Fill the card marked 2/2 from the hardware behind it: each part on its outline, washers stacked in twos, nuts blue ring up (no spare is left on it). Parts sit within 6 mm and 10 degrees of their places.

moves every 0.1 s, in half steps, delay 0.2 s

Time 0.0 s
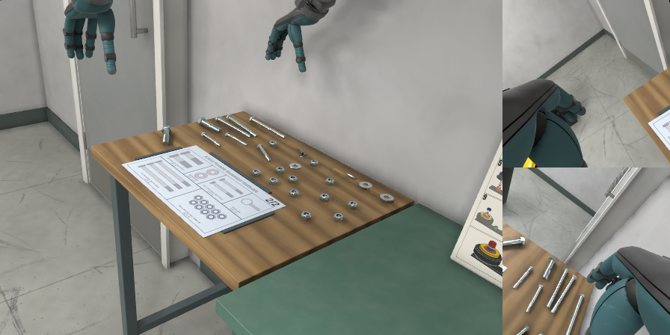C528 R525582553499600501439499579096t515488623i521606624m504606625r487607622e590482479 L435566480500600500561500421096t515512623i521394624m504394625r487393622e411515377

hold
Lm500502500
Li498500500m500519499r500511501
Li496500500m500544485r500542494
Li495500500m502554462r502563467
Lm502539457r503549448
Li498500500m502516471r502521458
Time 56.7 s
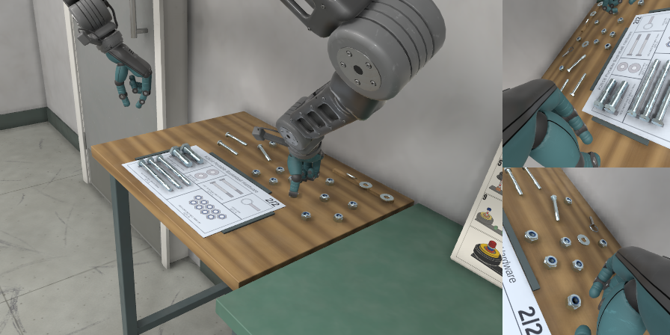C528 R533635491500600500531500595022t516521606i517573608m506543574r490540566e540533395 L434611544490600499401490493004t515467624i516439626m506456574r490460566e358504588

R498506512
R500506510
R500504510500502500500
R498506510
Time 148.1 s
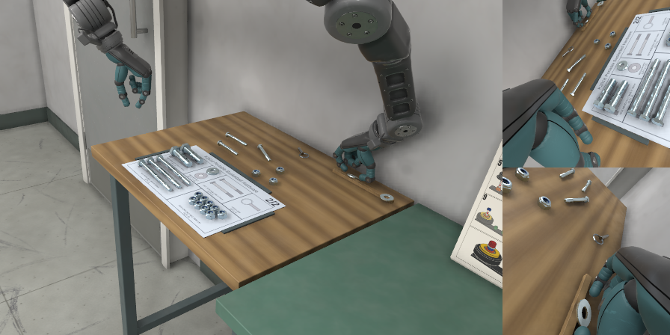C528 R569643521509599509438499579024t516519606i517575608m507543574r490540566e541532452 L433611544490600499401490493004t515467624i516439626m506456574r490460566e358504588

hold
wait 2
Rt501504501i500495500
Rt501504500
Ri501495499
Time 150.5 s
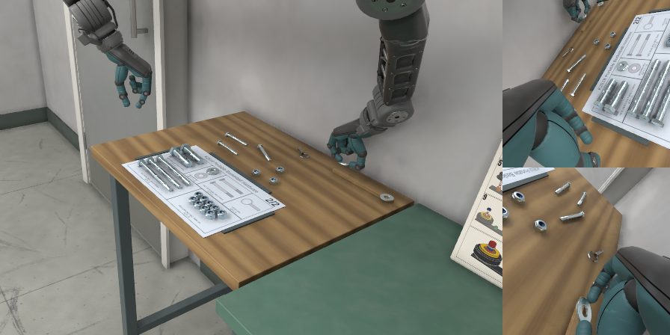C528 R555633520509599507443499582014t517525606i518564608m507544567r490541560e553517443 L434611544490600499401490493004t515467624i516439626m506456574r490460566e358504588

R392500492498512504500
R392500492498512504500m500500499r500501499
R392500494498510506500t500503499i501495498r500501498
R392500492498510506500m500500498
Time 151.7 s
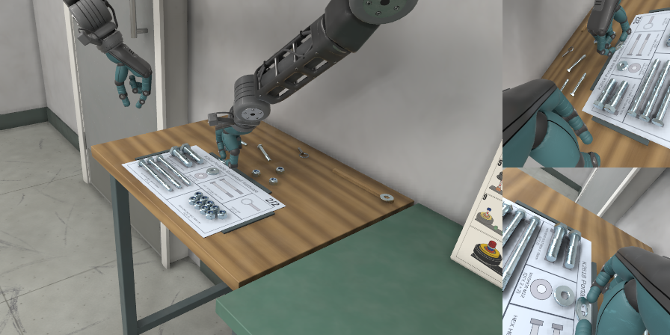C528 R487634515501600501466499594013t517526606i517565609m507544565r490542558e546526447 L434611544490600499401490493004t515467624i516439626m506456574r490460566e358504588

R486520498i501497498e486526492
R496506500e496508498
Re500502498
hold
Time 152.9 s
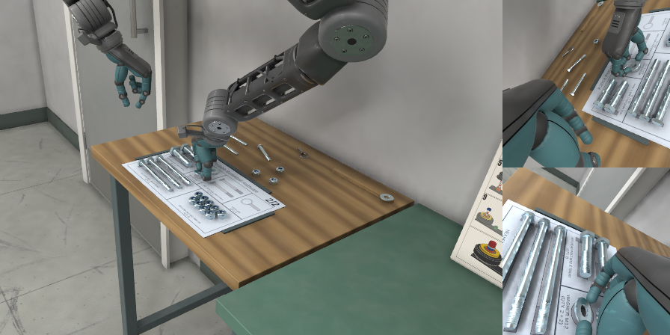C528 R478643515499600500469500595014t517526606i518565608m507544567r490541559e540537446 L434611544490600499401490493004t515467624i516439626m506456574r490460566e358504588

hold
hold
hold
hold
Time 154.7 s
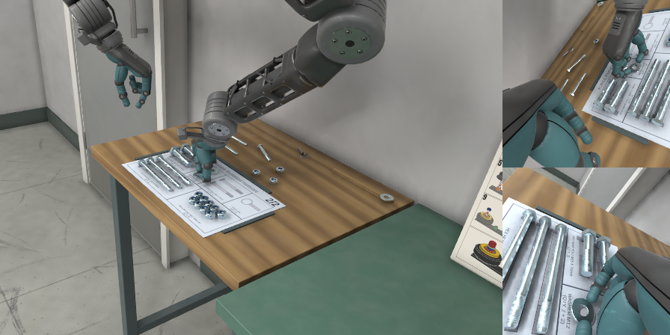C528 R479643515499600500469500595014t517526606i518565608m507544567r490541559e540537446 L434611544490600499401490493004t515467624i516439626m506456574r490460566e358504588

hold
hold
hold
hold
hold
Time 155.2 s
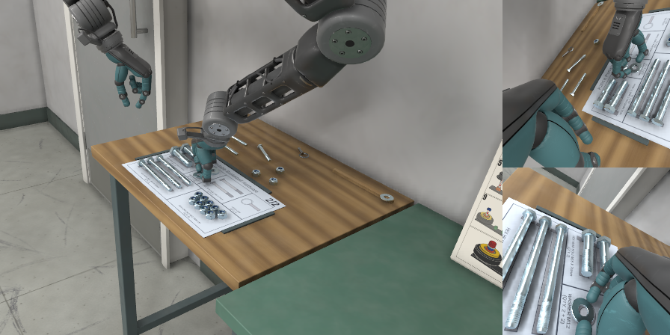C528 R479643515499600500469500595014t517526606i518565608m507544567r490541559e540537446 L434611544490600499401490493004t515467624i516439626m506456574r490460566e358504588

hold
hold
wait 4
R504500502
R506500502
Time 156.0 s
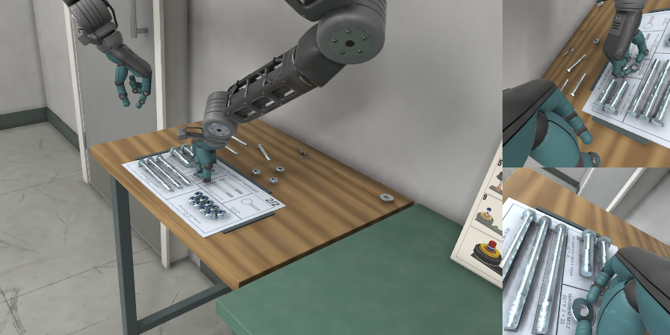C528 R479643515499600500469500595014t517526606i518565608m507544567r490541559e540537446 L434611544490600499401490493004t515467624i516439626m506456574r490460566e358504588

hold
hold
hold
hold
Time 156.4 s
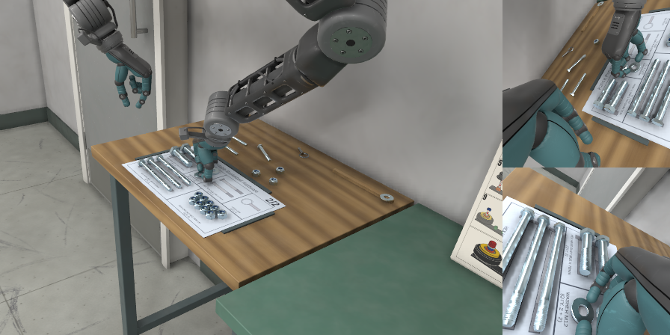C528 R479643515499600500469500595014t517526606i518565608m507544567r490541559e540537446 L434611544490600499401490493004t515467624i516439626m506456574r490460566e358504588

hold
hold
hold
hold
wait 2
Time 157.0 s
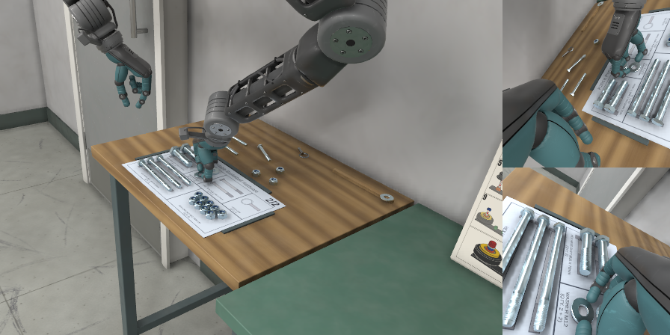C528 R479643515499600500469500595014t517526606i518565608m507544567r490541559e540537446 L434611544490600499401490493004t515467624i516439626m506456574r490460566e358504588

hold
Ri500498499m500500501r500500501
R500498500t500501500i500499500
R500496500t500499500i500501500m500500499r500500499
R500494500t500496501i500503500m500500499r500500499
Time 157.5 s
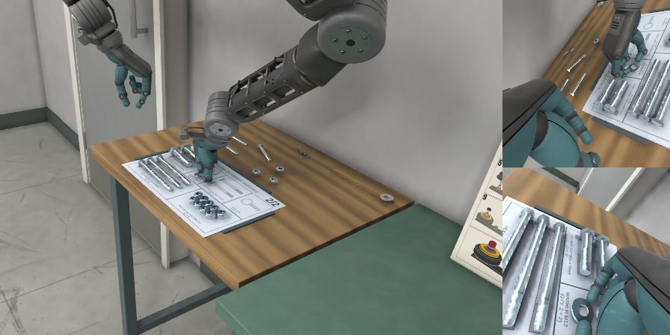C528 R479643515499600500469500595013t517526606i518565608m507544568r490541560e540537446 L434611544490600499401490493004t515467624i516439626m506456574r490460566e358504588

R502480500t499494500i499506500e510484506
R508466500t500496500i499507500m500499503r500499503e520472504
R536460493500508500500m500499505r500499505e530468481
R566464485500514500500m500500505r500499505e535466459
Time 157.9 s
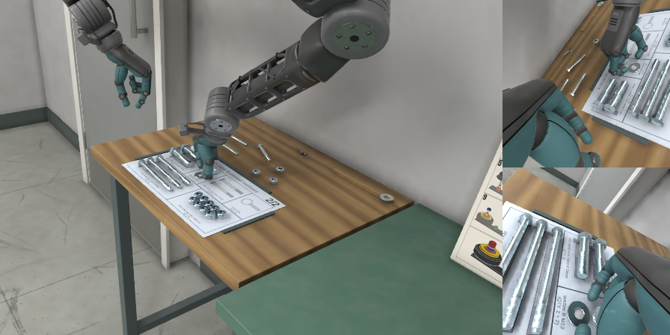C528 R480639515499600500469499595021t516521607i517571608m507544568r490541560e543533446 L434611544490600499401490493004t515467624i516439626m506456574r490460566e358504588

R590478476500518500500m500500504e533468445
R600494476500520500500r500500502e527474439
R604500476500520500500e521478442
R606500474500520500500e519476444
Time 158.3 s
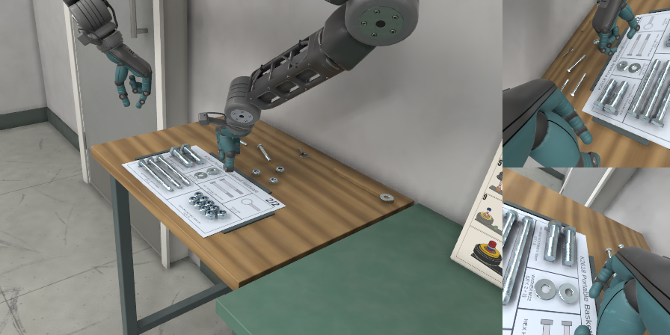C528 R498634511499600501481499598022t517520606i517573608m507543573r490540565e550527435 L434611544490600499401490493004t515467624i516439626m506456574r490460566e358504588

R606500474500520500500e515478448
R606500476500520500500e511480452
R604500476500520500500e509480456
R604500474500520500500e507480462
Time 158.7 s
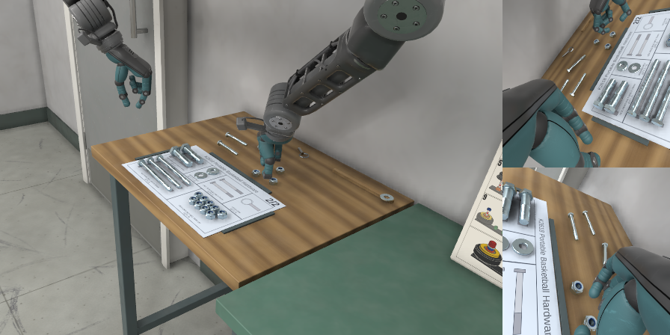C528 R524634505499600501498499600022t517520606i517573608m507543574r490540566e553522424 L434611544490600499401490493004t515467624i516439626m506456574r490460566e358504588

R606500474500520500500
R606500476500520500500
R606500476500520500500
R604500474500518500500
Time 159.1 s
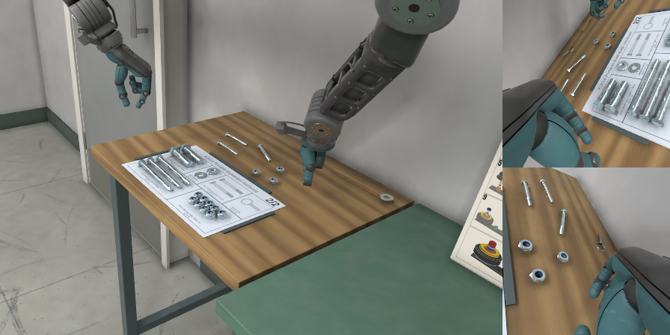C528 R544633500499600501512499599022t517520606i517573608m507543574r490540566e554518416 L434611544490600499401490493004t515467624i516439626m506456574r490460566e358504588

R606500474500520500500
R606500476500520498500
R604500476500520498500
R598500478500518500500
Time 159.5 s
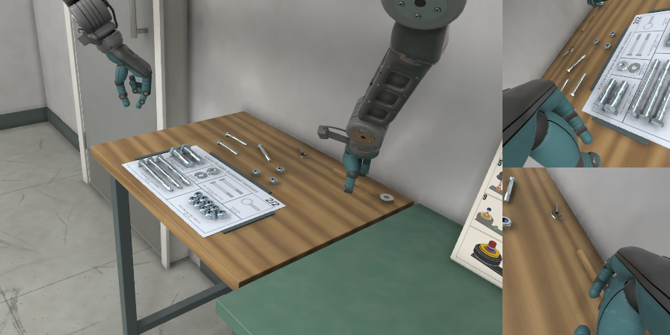C528 R567634494499600501526499597022t517520606i517573608m507543574r490540566e555516414 L434611544490600499401490493004t515467624i516439626m506456574r490460566e358504588

R578498483500514500500
R556498487500510498500
R528500491500506498500
R508502498500502500500
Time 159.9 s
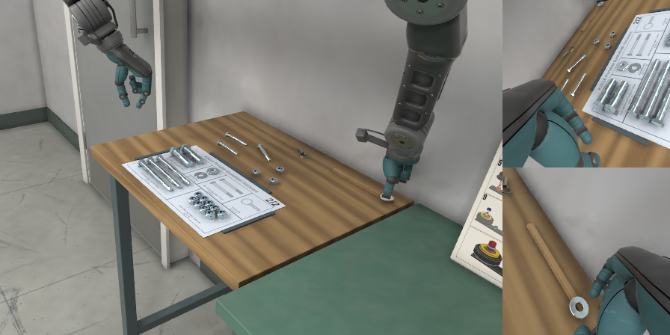C528 R584633490499600501536499593022t517520606i517573608m507543574r490540566e555515415 L434611544490600499401490493004t515467624i516439626m506456574r490460566e358504588

hold
hold
hold
hold
R498510508
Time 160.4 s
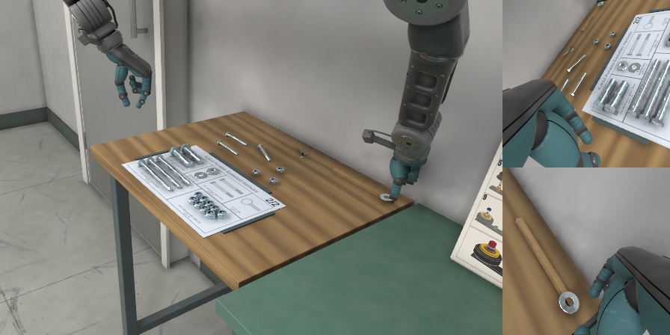C528 R585633490499600501537499593022t517520606i517573608m507543574r490540566e555515415 L434611544490600499401490493004t515467624i516439626m506456574r490460566e358504588

R496520518
R493530528
R495534530
R496530518
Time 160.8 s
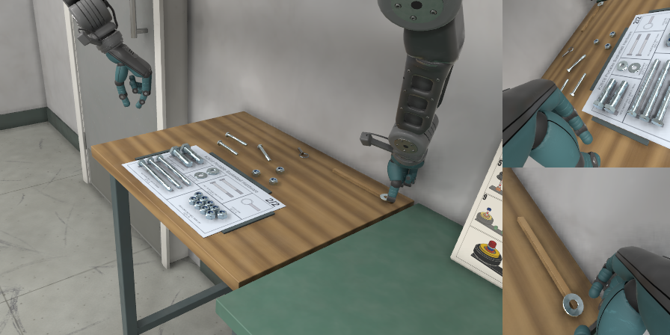C528 R584637494499600501537499593022t517520606i517573608m507543574r490540566e554519419 L434611544490600499401490493004t515467624i516439626m506456574r490460566e358504588

R500522506
R502512500
hold
R500500502
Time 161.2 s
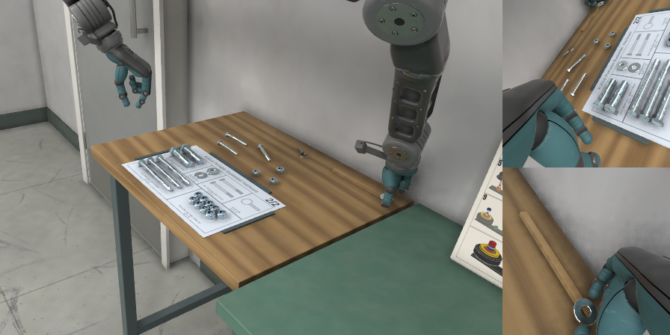C528 R584643496499600501537499593022t517520606i517573608m507543574r490540566e552524423 L434611544490600499401490493004t515467624i516439626m506456574r490460566e358504588

hold
Rt500505500i500494500
hold
Ri501494500
Rt501502500i501494500
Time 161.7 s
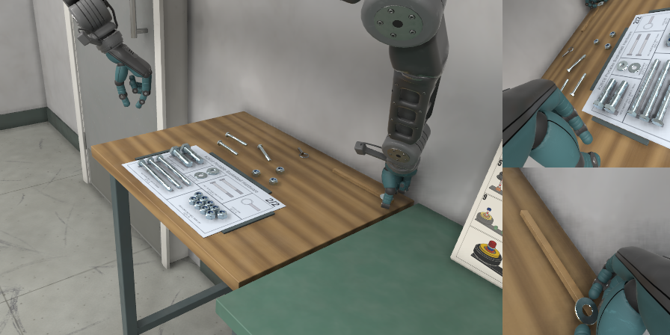C528 R584643496499600501537499593017t517524607i517568608m507543574r490540566e552524423 L434611544490600499401490493004t515467624i516439626m506456574r490460566e358504588

Rt500499500i500499499
Rt500500499i500498498r500500499
Rt499502498i500497498m500500497r500500497
R500492500t500503499i501496499
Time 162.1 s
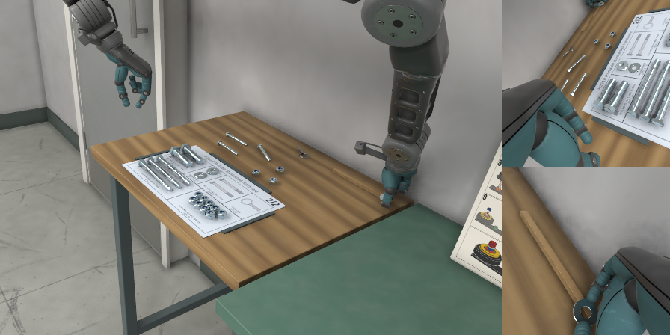C528 R584642496499600501537499593015t517524606i518565607m507543574r490540565e552524423 L434611544490600499401490493004t515467624i516439626m506456574r490460566e358504588

R498482500m500500497r500500497
R494466502t500503499i500496499m500500497r500500497
R482458502498498500500i500496499m500500497r500500497
R450466509500494500500m500500497r500500497
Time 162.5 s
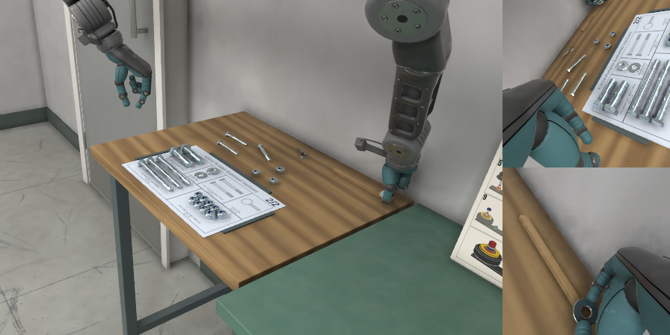C528 R583639496500600501537499593013t517526607i518564607m507543570r490540561e553520421 L434611544490600499401490493004t515467624i516439626m506456574r490460566e358504588

R418482514500492500500m500500497r500501498e506484484
R396496514500490502500e500498488
R398498518500490500500
R398500518500490500500m500501498r499501499
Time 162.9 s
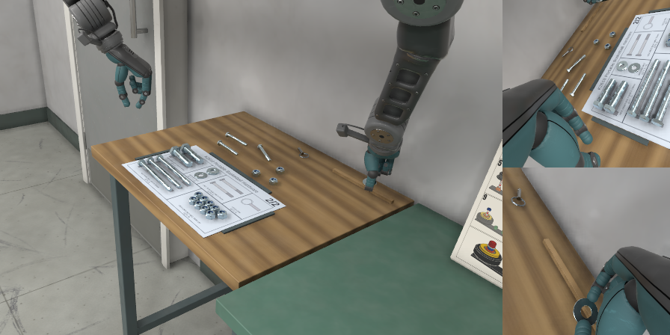C528 R568634499499600501532499595013t517526607i518565608m507543566r490541559e555516418 L434611544490600499401490493004t515467624i516439626m506456574r490460566e358504588

R394500520500490500500
R394500520500490502500
R396500518500490502500
R398500518500490500500e492520518
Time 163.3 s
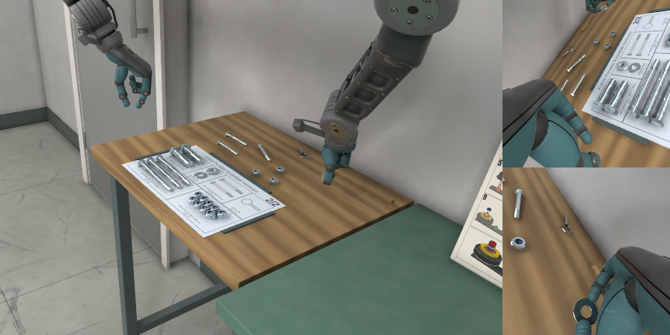C528 R545633503499600501525499597013t517526607i518565608m507544564r489542558e553520417 L434611544490600499401490493004t515467624i516439626m506456574r490460566e358504588

R398500518500490500500e490522524
R396500518500490500500e488526526
R396500518500492500500e485530528
R396500518500492500500e483532532
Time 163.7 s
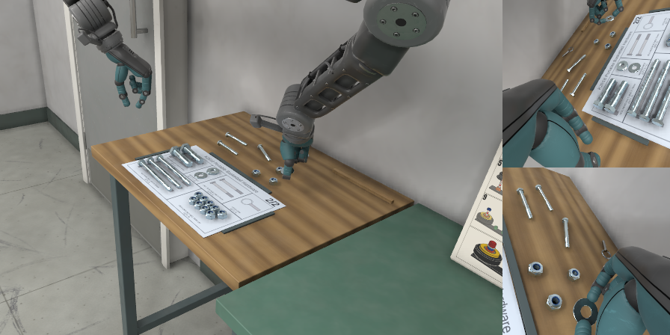C528 R523633507500600501518499598013t517526607i518565608m507544564r489542558e551525422 L434611544490600499401490493004t515467624i516439626m506456574r490460566e358504588

R396500518500490500500e481532536
R396500518500490500500e477534538
R398500518500490502500e473534541
R400500518500490502500e471534543
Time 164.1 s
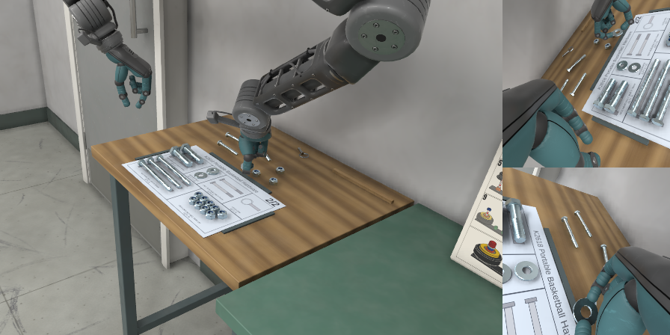C528 R497633511499600500510500599013t517526607i518565608m507544564r489542558e547532430 L434611544490600499401490493004t515467624i516439626m506456574r490460566e358504588

R408504516500490500500e469534543
R432514511e471530533
R460522507500496500500
R484516502
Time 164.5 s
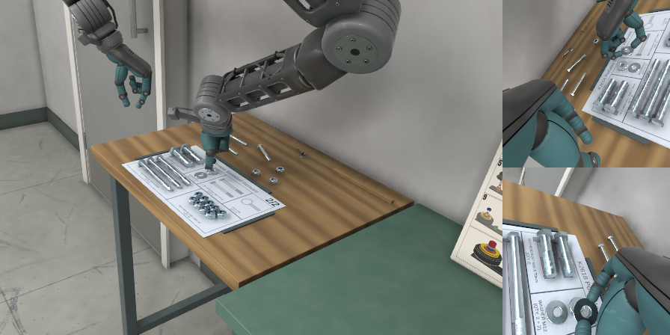C528 R480635514499600500505500600013t517526607i518565608m507544564r489542558e540539438 L433611544490600499401490493004t515467624i516439626m506456574r490460566e358504588

R496506500500498500500
hold
hold
R502512500
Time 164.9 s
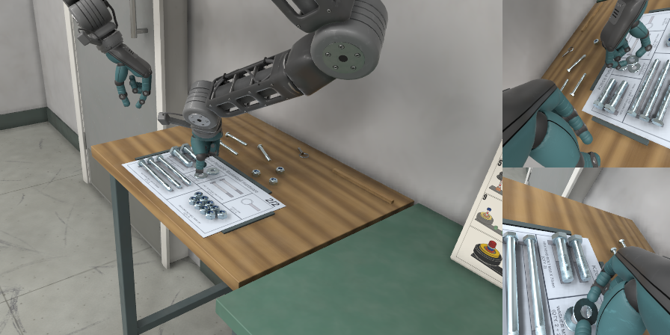C528 R479637514499600500503500600013t517526607i518565608m507544564r489542558e539541439 L434611544490600499401490493004t515467624i516439626m506456574r490460566e358504588

R502524500
R500526500
R500522500
R502512500
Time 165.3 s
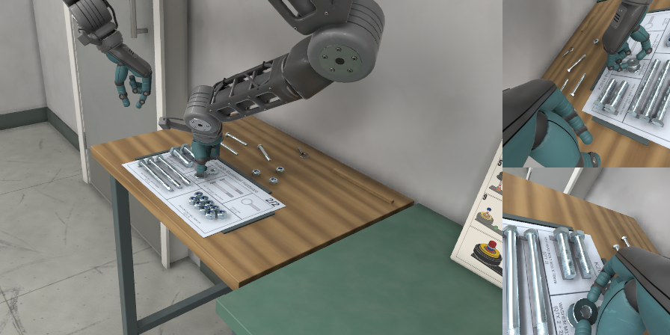C528 R479641514499600500503500600013t517526607i518565608m507544564r489542558e537543439 L434611544490600499401490493004t515467624i516439626m506456574r490460566e358504588

R500504500
hold
hold
R500498500t500502499i501497499
Rt500501500i500499500
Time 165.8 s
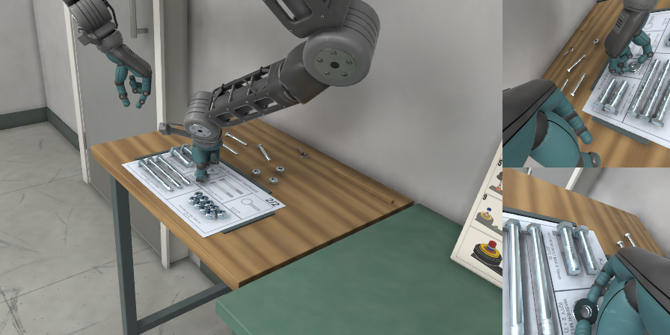C528 R479643514499600500503500600013t517526607i518565608m507544564r489542558e536544439 L434611544490600499401490493004t515467624i516439626m506456574r490460566e358504588

R502498500t500499500i500501500
R502494500t499496500i499503500
R500480500t499494500i499505500
R504466502500502500500t499496500i499507500m500499505r500499504e514482502
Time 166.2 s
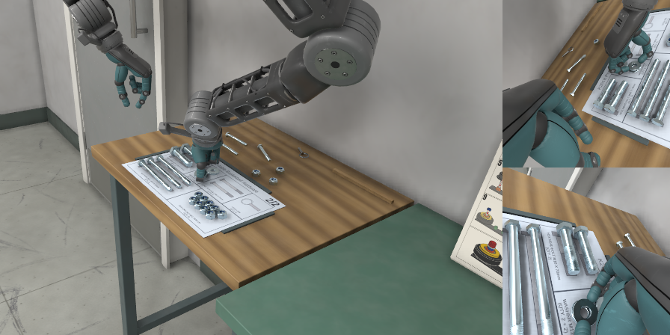C528 R479642514499600500503500600016t517524607i517566608m507544564r489542558e536543439 L434611544490600499401490493004t515467624i516439626m506456574r490460566e358504588

R520462512500514500500t500498499m500499507r500499505e514484500
R534466523500528498500t500500499m500499507r500499506e508492496
R545480529502534498500m499500505r501499504e500502498
R551494533502536500500r501500503e496506500
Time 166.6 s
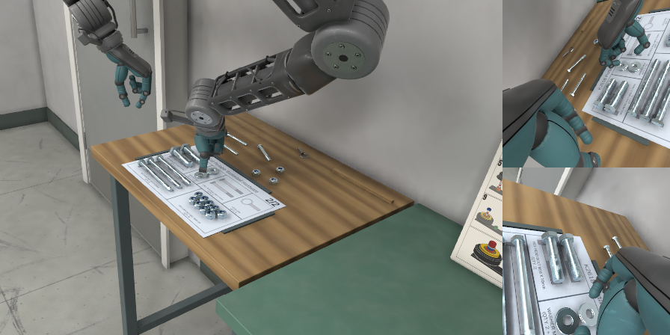C528 R483634517500600501514500599022t517520607i516573608m507543571r489541563e539541438 L434611544490600499401490493004t515467624i516439626m506456574r490460566e358504588

R557500533500536500500e492508502
R555500533500536498500m500500501r500500501e490508506
R553500533502536498500e488508510
R555500535502536498500e488508514
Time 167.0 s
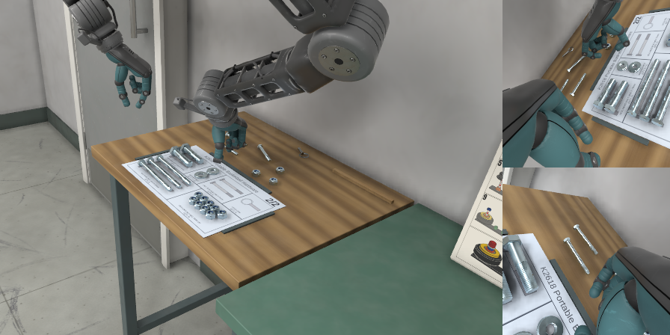C528 R496634525500600501543499590022t517520606i516573608m506543574r490540566e538542439 L434611544490600499401490493004t515467624i516439626m506456574r490460566e358504588

R555500535502536498500e488508516
R555500535502536498500
R553500533500536500500
R555500533500536500500
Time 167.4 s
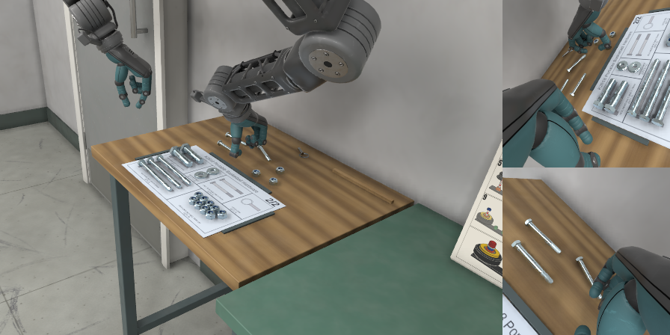C528 R507634531501600502564498577022t517521606i516573608m506543574r490540566e535544442 L434611544490600499401490493004t515467624i516439626m506456574r490460566e358504588

R555498535502536498500
R555500533502534498500e483502532
R555500533500534498500e483500538
R557498535500536498500e479502540
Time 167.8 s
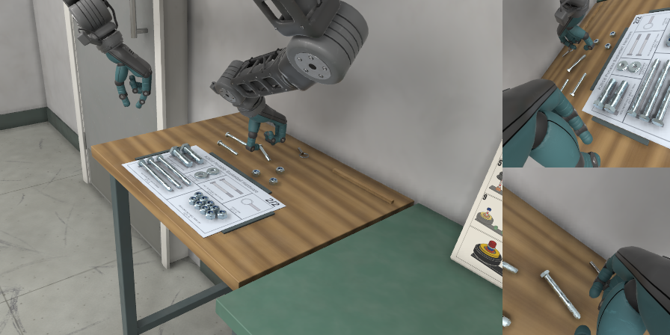C528 R520634539502600502584497555022t517521606i516573608m506543574r490540566e531545448 L434611544490600499401490493004t515467624i516439626m506456574r490460566e358504588

R555500535502536498500e475502540
R553500533502536498500e471500545
R545506529500532498500e469500545
R534512523500526498500e469500541
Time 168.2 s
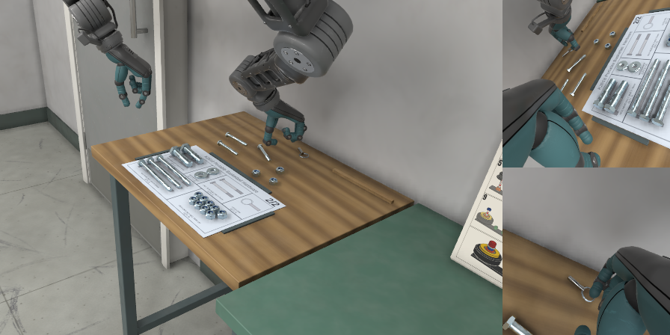C528 R531634546503600502594497533022t517521606i516573608m506543574r490540566e526546457 L434611544490600499401490493004t515467624i516439626m506456574r490460566e358504588

R518508512502516498500
hold
R500502498500500500500
R500500500
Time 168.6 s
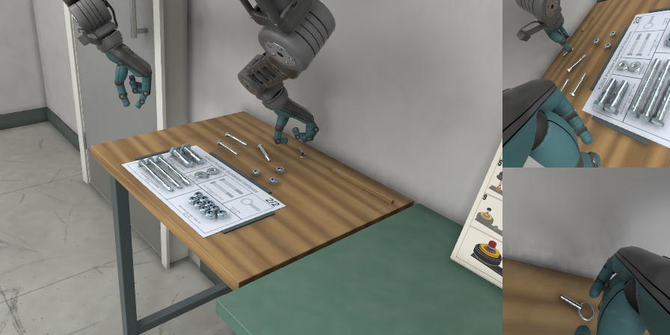C528 R535635549504600502598496520022t517521606i516573608m506543574r490540566e521546462 L434611544490600499401490493004t515467624i516439626m506456574r490460566e358504588

hold
hold
hold
R506504504t501511500i501490500
R510508506500500498500t500501500i500499500
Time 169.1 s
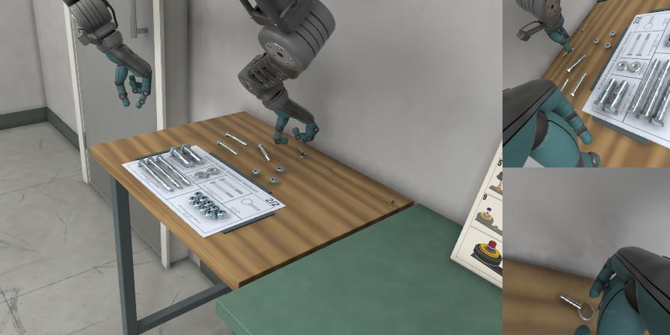C528 R535635549504600502598496521022t517521606i516573608m506543574r490540566e521546462 L434611544490600499401490493004t515467624i516439626m506456574r490460566e358504588

R512510508t500503500i500497500
R512510508500500496500i501495500
R512508506t501502500i501495500
R510510508502500498500t501503500i501495500
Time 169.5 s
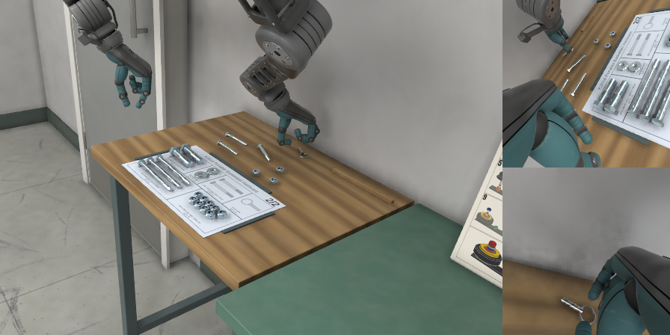C528 R538637550505600501598495521014t517526607i517567608m506543574r490540566e519546465 L434611544490600499401490493004t515467624i516439626m506456574r490460566e358504588

R512512506502500498500t501504500
R510512506
R508512504500500498500t500501500
R506514504t500499499i500499499m500500499r500500499
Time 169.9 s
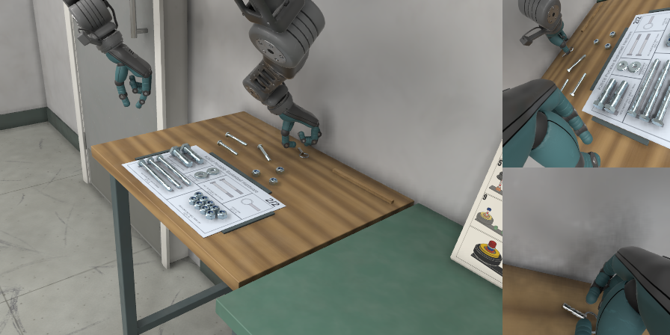C528 R540640552507600502598493521008t518529607i518563608m506543574r490540566e517546467 L434611544490600499401490493004t515467624i516439626m506456574r490460566e358504588

R502518502500500498500t500501500i499500500m500501500r499500500
R500518500t500502500r500500501
R498512500m500500501r500500501
hold
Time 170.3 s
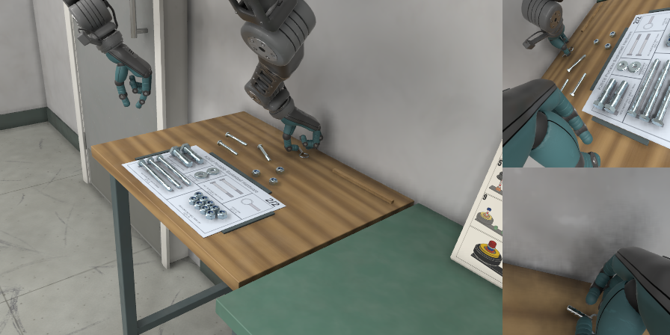C528 R541643552508600502598492520008t518530606i518562608m506543574r490540566e512546470 L434611544490600499401490493004t515467624i516439626m506456574r490460566e358504588

hold
Rt500504500i501494500
hold
Rt500504500i501494499
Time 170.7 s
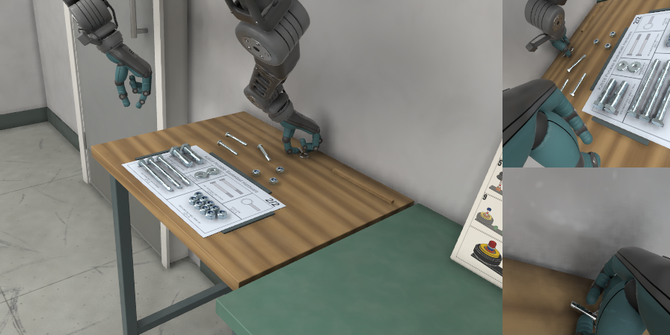C528 R541644552508600502598492520003t518533606i518560609m506543574r490540566e512546470 L434611544490600499401490493004t515467624i516439626m506456574r490460566e358504588

Ri501494499
Rt500502500
Rt500502500i500495500
Rt500499499i500499499r500500499
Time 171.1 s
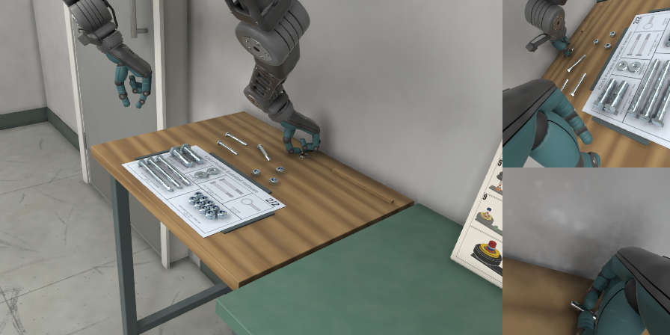C528 R541644552508600502598492520000t518536607i519554608m506543574r490540566e512546470 L434611544490600499401490493004t515467624i516439626m506456574r490460566e358504588

Rt500502498i500497498m500500498r500500498
R500498500t501504497i501496496m500500497r500500497
R500488500i501496497m500500497r500500497
R500476500t500506498i501494497m500500497r500500497
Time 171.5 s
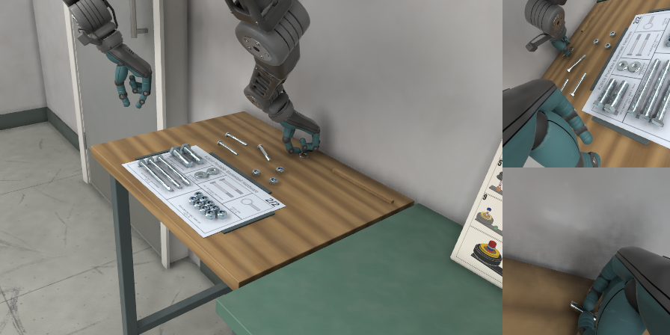C528 R541644552508600502598492521000t518536606i519554608m506543572r490540564e512546470 L434611544490600499401490493004t515467624i516439626m506456574r490460566e358504588

R500472496500508500500m500500497r500500497
R496474492500518502500m500500497r500500497
R494480486500526504500m500500497r500501497
R492486482500532504500
